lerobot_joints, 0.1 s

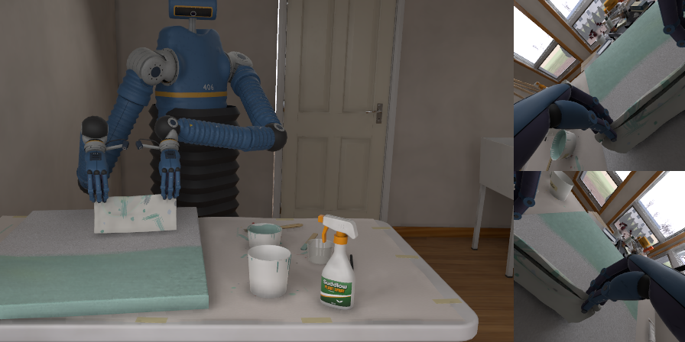R joints -18 19 47 132 29 -90 6, 343 -651 155, 0 0 -100, 87 -49 0, 6, tips 15 17 145, 22 38 141, 6 39 141, -10 42 138. L joints 56 -16 -87 88 22 -87 69, 443 -473 154, 0 0 -100, -87 49 0, 5, tips 14 -18 145, 23 -38 141, 6 -39 141, -10 -42 138. Torso joints 473. Camera 1716 -1379 567, -68 71 -21, 72 69 2
{"right_j1.pos": -18.2, "right_j2.pos": 18.8, "right_j3.pos": 46.7, "right_j4.pos": 131.8, "right_j5.pos": 28.8, "right_j6.pos": -90.1, "right_j7.pos": 6.0, "right_grip.pos": 6, "right_thumb_x.pos": 14.9, "right_thumb_y.pos": 17.3, "right_thumb_z.pos": 144.9, "right_index_x.pos": 22.3, "right_index_y.pos": 38.2, "right_index_z.pos": 140.8, "right_middle_x.pos": 6.0, "right_middle_y.pos": 39.1, "right_middle_z.pos": 140.5, "right_ring_x.pos": -10.4, "right_ring_y.pos": 42.0, "right_ring_z.pos": 137.7, "left_j1.pos": 56.5, "left_j2.pos": -16.2, "left_j3.pos": -87.0, "left_j4.pos": 88.1, "left_j5.pos": 22.1, "left_j6.pos": -86.8, "left_j7.pos": 68.8, "left_grip.pos": 4, "left_thumb_x.pos": 14.2, "left_thumb_y.pos": -18.4, "left_thumb_z.pos": 144.9, "left_index_x.pos": 22.9, "left_index_y.pos": -37.8, "left_index_z.pos": 140.8, "left_middle_x.pos": 6.2, "left_middle_y.pos": -39.3, "left_middle_z.pos": 141.4, "left_ring_x.pos": -10.4, "left_ring_y.pos": -41.9, "left_ring_z.pos": 137.7, "t1.pos": 472.5}

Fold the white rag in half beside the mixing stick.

{"right_j1.pos": -16.4, "right_j2.pos": 21.9, "right_j3.pos": 48.2, "right_j4.pos": 133.8, "right_j5.pos": 31.1, "right_j6.pos": -95.5, "right_j7.pos": 7.8, "right_grip.pos": 0, "right_thumb_x.pos": 15.9, "right_thumb_y.pos": 29.1, "right_thumb_z.pos": 145.3, "right_index_x.pos": 20.6, "right_index_y.pos": 33.5, "right_index_z.pos": 138.6, "right_middle_x.pos": 5.8, "right_middle_y.pos": 36.9, "right_middle_z.pos": 139.3, "right_ring_x.pos": -10.4, "right_ring_y.pos": 42.0, "right_ring_z.pos": 137.8, "left_j1.pos": 61.1, "left_j2.pos": -16.7, "left_j3.pos": -86.5, "left_j4.pos": 89.8, "left_j5.pos": 26.6, "left_j6.pos": -88.8, "left_j7.pos": 70.4, "left_grip.pos": 0, "left_thumb_x.pos": 14.9, "left_thumb_y.pos": -30.5, "left_thumb_z.pos": 145.4, "left_index_x.pos": 20.6, "left_index_y.pos": -32.7, "left_index_z.pos": 138.1, "left_middle_x.pos": 5.8, "left_middle_y.pos": -36.3, "left_middle_z.pos": 139.7, "left_ring_x.pos": -10.4, "left_ring_y.pos": -41.9, "left_ring_z.pos": 137.7, "t1.pos": 473.6}
